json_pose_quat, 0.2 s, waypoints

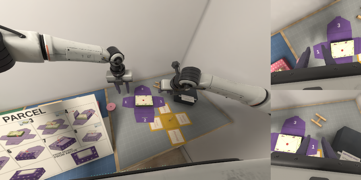R 506 -229 931, 50 -1 -87, -9 -99 -4, 44. L 535 25 928, 13 -6 -99, -9 -99 4, 44. Base. Camera 148 -8 1366, 66 -7 -75, -11 -99 0
{"right": {"position": [0.506, -0.229, 0.931], "rotation": [0.009, -0.965, 0.050, -0.259], "gripper": 0.044}, "left": {"position": [0.535, 0.025, 0.928], "rotation": [0.025, 0.996, -0.043, 0.068], "gripper": 0.044}, "base": [0.000, 0.000, 0.000]}

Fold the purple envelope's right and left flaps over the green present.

{"right": {"position": [0.505, -0.228, 0.922], "rotation": [0.009, -0.965, 0.048, -0.258]}, "left": {"position": [0.535, 0.025, 0.920], "rotation": [0.026, 0.996, -0.043, 0.068]}}
